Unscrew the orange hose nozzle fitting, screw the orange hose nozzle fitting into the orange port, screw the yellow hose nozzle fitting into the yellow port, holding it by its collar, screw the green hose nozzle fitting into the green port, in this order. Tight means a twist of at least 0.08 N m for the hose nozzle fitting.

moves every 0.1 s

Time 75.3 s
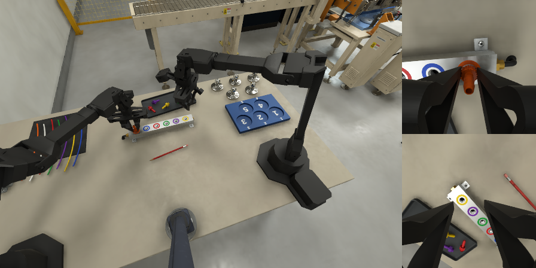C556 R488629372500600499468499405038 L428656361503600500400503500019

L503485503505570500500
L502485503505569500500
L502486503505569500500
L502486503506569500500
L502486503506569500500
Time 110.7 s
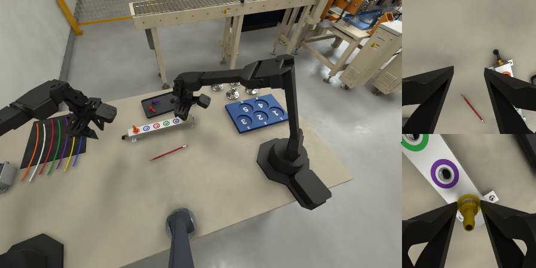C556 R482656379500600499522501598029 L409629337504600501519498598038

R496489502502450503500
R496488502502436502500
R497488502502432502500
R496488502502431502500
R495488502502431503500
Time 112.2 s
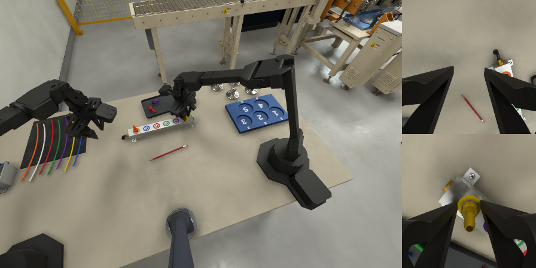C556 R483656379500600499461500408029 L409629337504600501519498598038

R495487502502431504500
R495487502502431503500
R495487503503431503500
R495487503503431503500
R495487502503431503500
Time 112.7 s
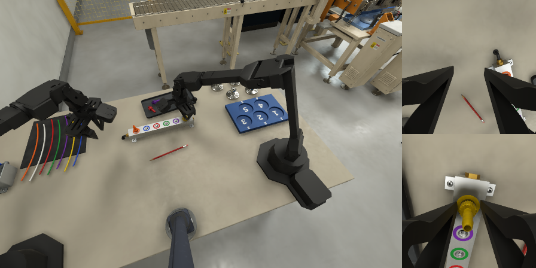C556 R483656379500600499560499420029 L409629337504600501519498598038

R494487502502431503500
R494487502502431504500
R494488502502431504500
R495488502502431503500
R495488503502431503500
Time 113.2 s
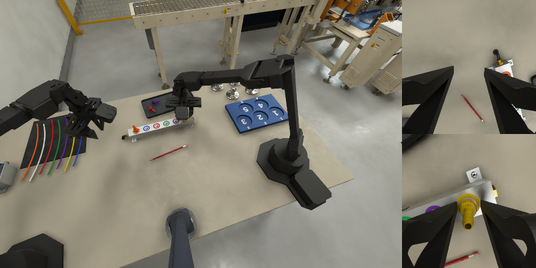C556 R482656379500600499599500512029 L409629337504600501519498598038

R495488503503431503500
R495488503502440503500
R495488503502461503500
hold
hold
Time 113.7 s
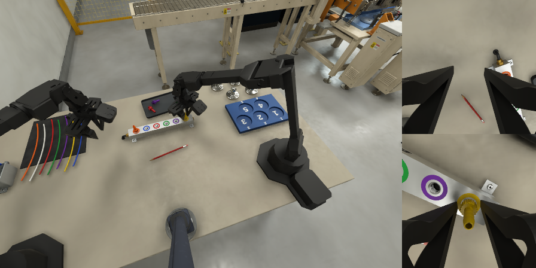C556 R482656379500600499565500576029 L409629337504600501519498598038

R495488503502499503471
hold
hold
hold
R496488503501501503500
R496488503501519503500
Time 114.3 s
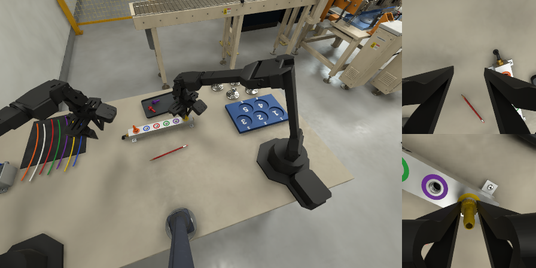C556 R482656379500600499564500577019 L409629337504600501519498598038

R496488503501542503500
R496488503501561503500
R496488503501567503500
R496488503500569503500
R497488503500569503500
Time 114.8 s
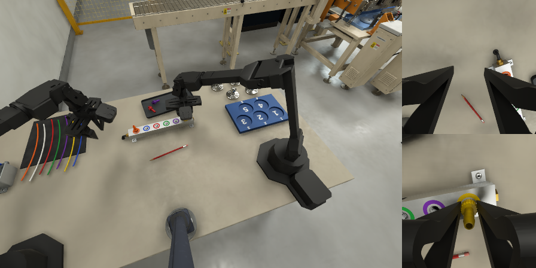C556 R482656379500600499600500508019 L409629337504600501519498598038

R497488503500569503500
R497488503500569503500
R497488503500570503500
R497488502500570502500
R497488502500570502500
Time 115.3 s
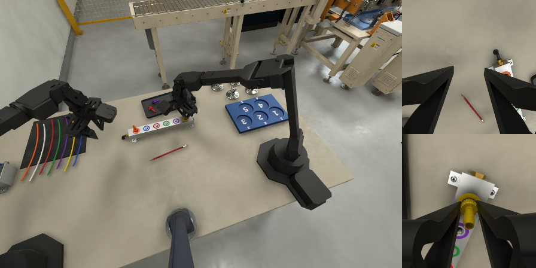C556 R482656379499600499557500418019 L409629337504600501519498598038

R498488502500569502500
R498488502500569502500
R498488501500569502500
R498488501500570502500
R498488501500570502500
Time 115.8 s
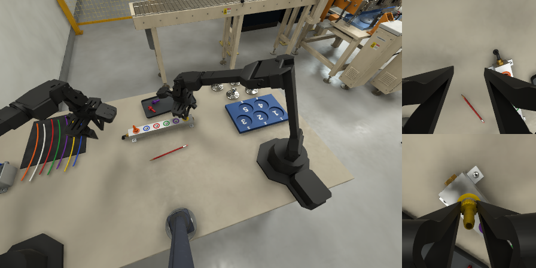C556 R482656379499600500468499405019 L409629337504600501519498598038

R498488501500569502500
R497488501500569502500
R497488500500569502500
R497488500500569502500
R497488500500569503500
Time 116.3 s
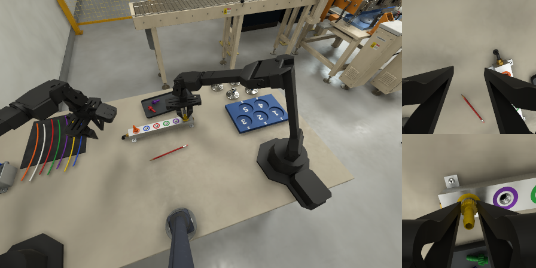C556 R482656380500600500400499491019 L409629337504600501519498598038

R497488500500569503500
R497488500500569503500
R496488500500569503500
R496488501500569503500
R496488501500569503500
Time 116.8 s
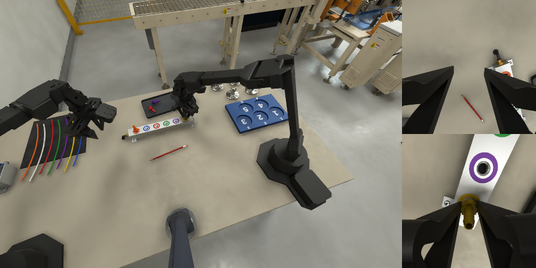C556 R482656379500600500442500581019 L409629337504600501519498598038

R496488501500569503500
R496488501500568503500
R496488501501551503500
R495488501501528503500
hold
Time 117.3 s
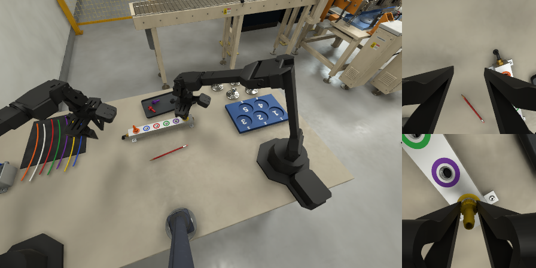C556 R482656379500600499523501597019 L409629337504600501519498598038

hold
R496488502501501503510
hold
hold
hold
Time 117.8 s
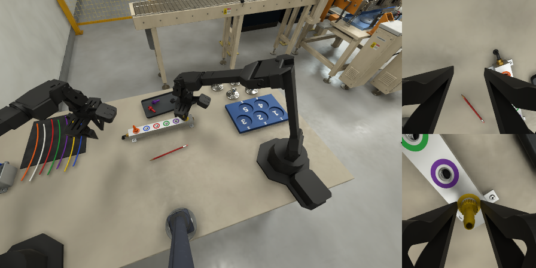C556 R482656379500600499524501597029 L409629337504600501519498598038

R496488502502492503500
R496488502502470503500
R496488502502449503500
R496488502502435503500
R496488502502432503500
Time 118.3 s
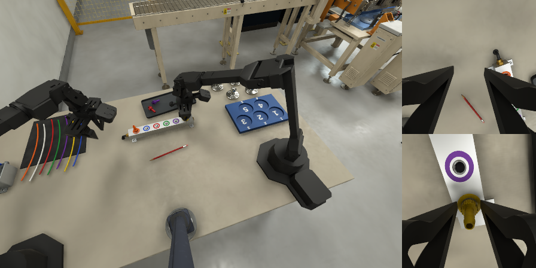C556 R482656379500600499476501597029 L409629337504600501519498598038

R495488502502431503500
R495488502502431503500
R495487502502431503500
R495487502502431503500
R495487502502431503500
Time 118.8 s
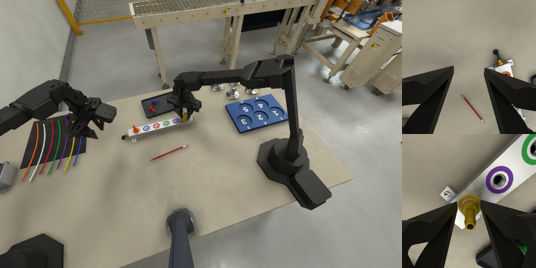C556 R482656379500600499404500528029 L409629337504600501519498598038

R495487502502431503500
R495487502503432503500
R495488503503431504500
R495488503503431504500
R495488502502430503500
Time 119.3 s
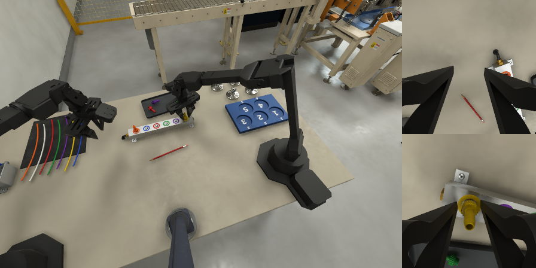C556 R482656379500600499420500439029 L409629337504600501519498598038

R496488502502431503500
R496488501502431503500
R496488501502432503500
R496488501502432503500
R496488501503431503500
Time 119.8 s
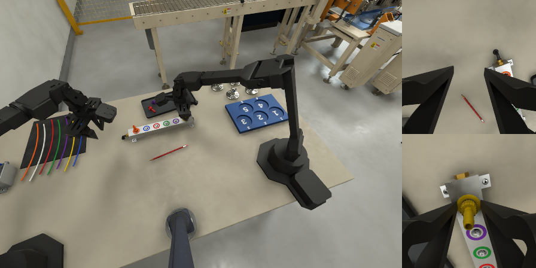C556 R482656379500600499523499403029 L409629337504600501519498598038

R496488501503431503500
R496488501503431503500
R496488501502431503500
R496488501502431503500
R496488501502431503500
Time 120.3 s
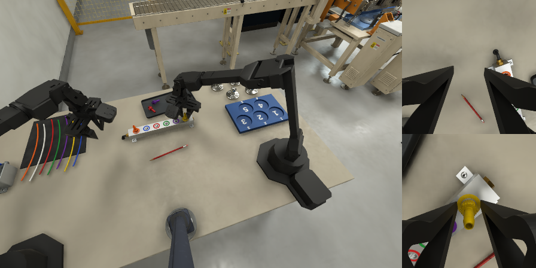C556 R482656379500600499596500471029 L409629337504600501519498598038

R496488502502431503500
R496488502503431503500
R496488502503431503500
R496488502502440503500
R496488502502461503500
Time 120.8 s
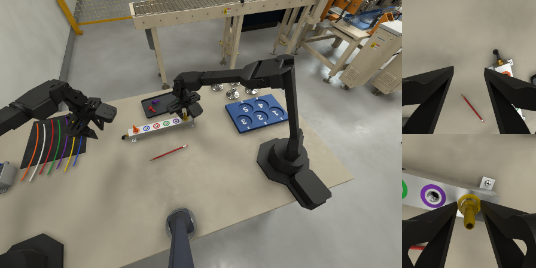C556 R482656379500600499580501559029 L409629337504600501519498598038

hold
hold
R497488502501499503471
hold
hold
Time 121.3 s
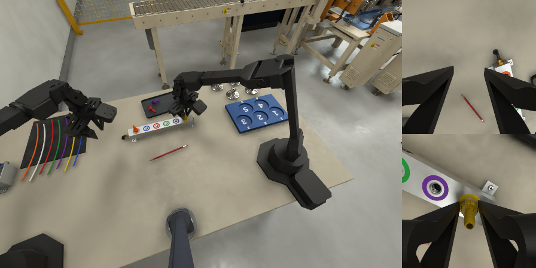C556 R482656379500600499564501577020 L409629337504600501519498598038

hold
R496488501502501503500
R496488501501519503500
R496488501501541503500
R496488501501560503500
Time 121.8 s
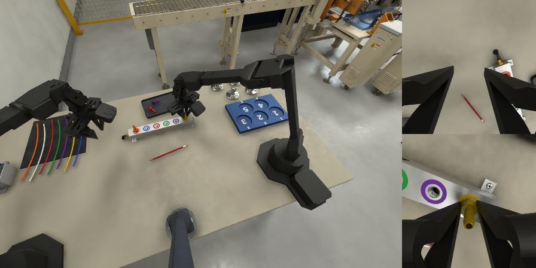C556 R482656379500600499577501563019 L409629337504600501519498598038

R496488501500567503500
R497488501500569503500
R497489501500569503500
R497489501500569503500
R497489501500569503500
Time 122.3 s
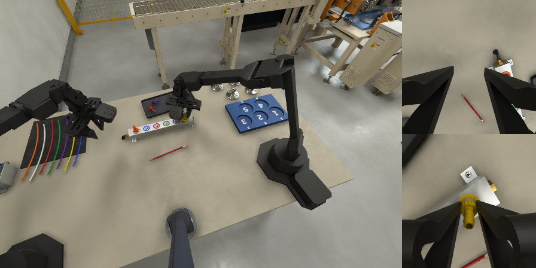C556 R482656379500600499594500467019 L409629337504600501519498598038

R497489501500569503500
R497489501500569503500
R497489501500569502500
R497489501500570502500
R497489501500570502500
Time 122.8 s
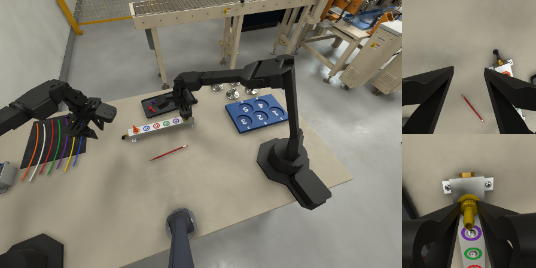C556 R482656379499600499519500402019 L409629337504600501519498598038

R497489501500569502500
R496489501500569502500
R496489501500569502500
R496489501500569503500
R496489501500569503500
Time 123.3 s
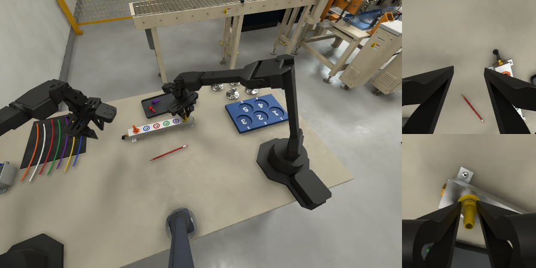C556 R482656379499600500424499434019 L409629337504600501519498598038

R496489501500569503500
R496489501500569503500
R496488501500569503500
R496488501500569503500
R496488501500569503500
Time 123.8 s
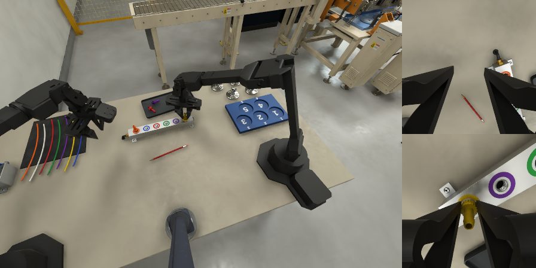C556 R482656379500600500405500532019 L409629337504600501519498598038

R496488501500569503500
R496488501500569503500
R496488501500570503500
R497488501500570503500
R497488501500568503500
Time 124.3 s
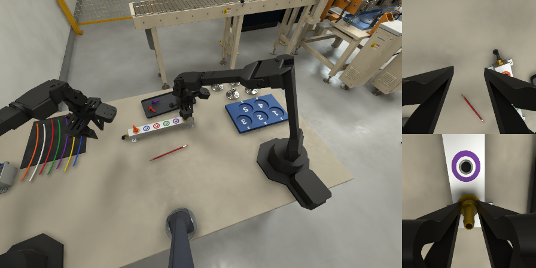C556 R482656379500600500480500598019 L409629337504600501519498598038

R497488501500550503500
R496488501501528503500
hold
hold
R497491502501500502500
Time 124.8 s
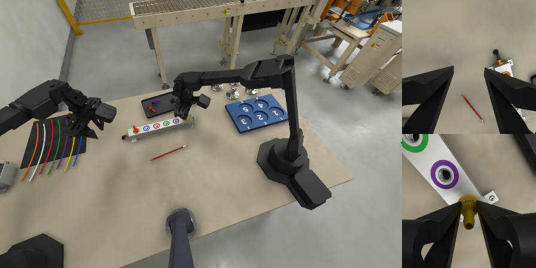C556 R482656379500600499524501597019 L409629337504600501519498598038

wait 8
R497491502501500502510
hold
hold
hold
R497491501501490502500
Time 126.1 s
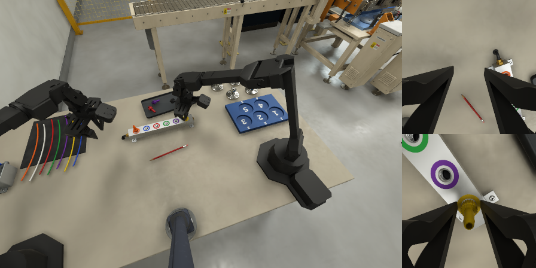C556 R482656379500600499524501597029 L409629337504600501519498598038

R496489501502468503500
R496488501502447503500
R496488501502435503500
R496488501502432502500
R496488502502431502500
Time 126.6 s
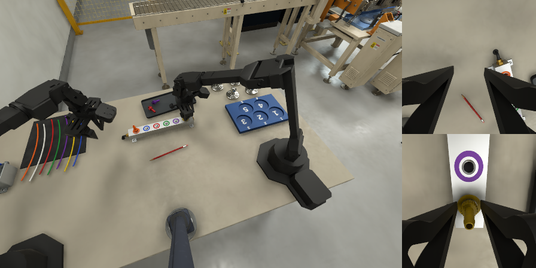C556 R482656379500600499455500589029 L409629337504600501519498598038

R496488502503431503500
R495488502503431503500
R496488502503431503500
R496488502502431503500
R496488502502430503500
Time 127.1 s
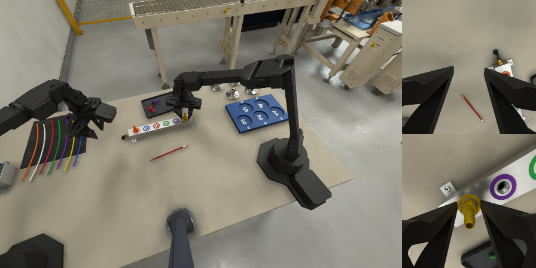C556 R482656379500600499400500506029 L409629337504600501519498598038

R496488502502431503500
R496488502502431503500
R496488502503432503500
R497488502503431503500
R497488502503431503500
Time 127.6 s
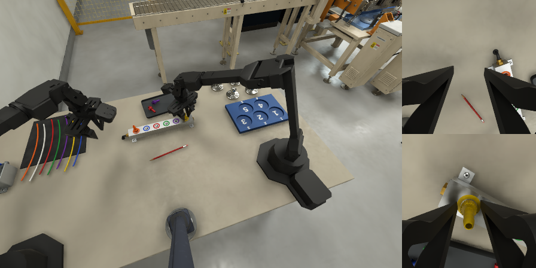C556 R482656379500600499445499417029 L409629337504600501519498598038

R497488502503431503500
R496488501502431503500
R496488501502431502500
R496488501502431502500
R496488502503431503500
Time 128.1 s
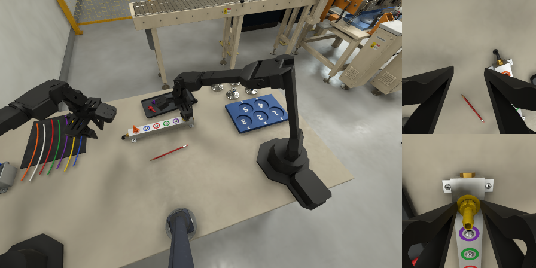C556 R482656379500600499544499410029 L409629337504600501519498598038

R495488502503431503500
R495488502503431503500
R496488501502430503500
R496488501502430503500
R496488501502430503500
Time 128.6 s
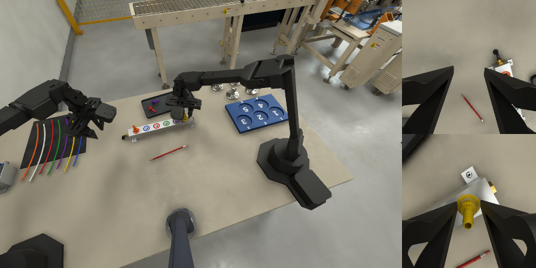C556 R482656379500600499600500493029 L409629337504600501519498598038

R496488502502431503500
R496488501502431503500
R496488501502442503500
R496488501502464503500
R496488501502484503500
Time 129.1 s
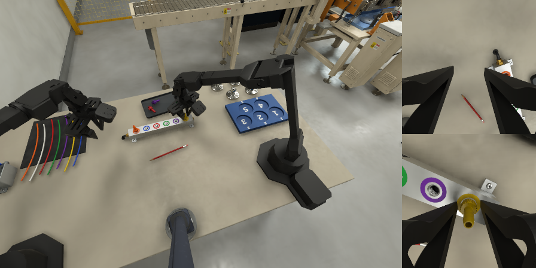C556 R482656379500600499569500572029 L409629337504600501519498598038

hold
hold
R496488501501499503471
hold
hold
